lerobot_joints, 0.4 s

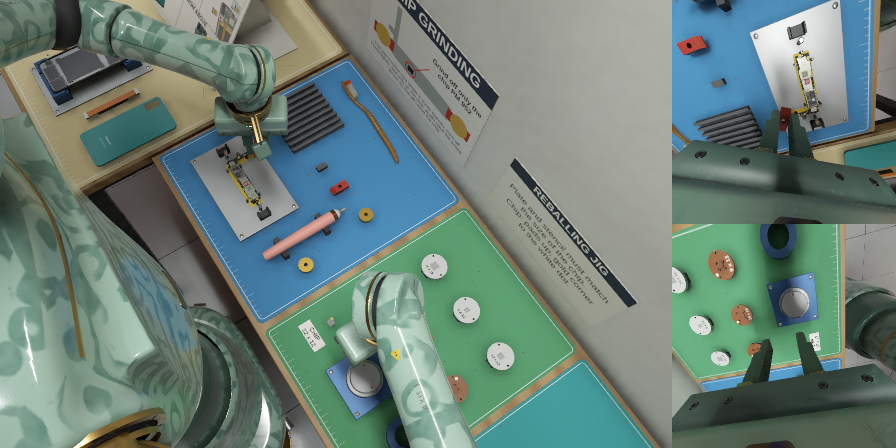R joints 66 49 -89 122 -148 100 -46, 348 -189 118, 1 0 -100, -100 0 -1, 34. L joints 37 41 -58 110 87 -114 -28, 379 202 69, 0 0 -100, -86 51 0, 14. Torso joints 405. Base. Camera 189 -283 990, 23 29 -93, 84 -55 3
{"right_j1.pos": 65.5, "right_j2.pos": 48.6, "right_j3.pos": -88.8, "right_j4.pos": 121.9, "right_j5.pos": -148.1, "right_j6.pos": 99.8, "right_j7.pos": -45.7, "right_grip.pos": 31, "left_j1.pos": 37.4, "left_j2.pos": 41.0, "left_j3.pos": -57.9, "left_j4.pos": 109.8, "left_j5.pos": 86.8, "left_j6.pos": -113.8, "left_j7.pos": -27.6, "left_grip.pos": 12, "t1.pos": 404.8, "forward.pos": 0.0, "left.pos": 0.0, "turn_left.pos": 0.0}

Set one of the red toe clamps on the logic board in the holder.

{"right_j1.pos": 65.5, "right_j2.pos": 48.6, "right_j3.pos": -88.8, "right_j4.pos": 121.8, "right_j5.pos": -148.2, "right_j6.pos": 99.8, "right_j7.pos": -45.7, "right_grip.pos": 31, "left_j1.pos": 30.5, "left_j2.pos": 48.5, "left_j3.pos": -55.4, "left_j4.pos": 118.1, "left_j5.pos": 84.6, "left_j6.pos": -111.4, "left_j7.pos": -1.1, "left_grip.pos": 8, "t1.pos": 405.0, "forward.pos": 0.0, "left.pos": -0.1, "turn_left.pos": 0.0}
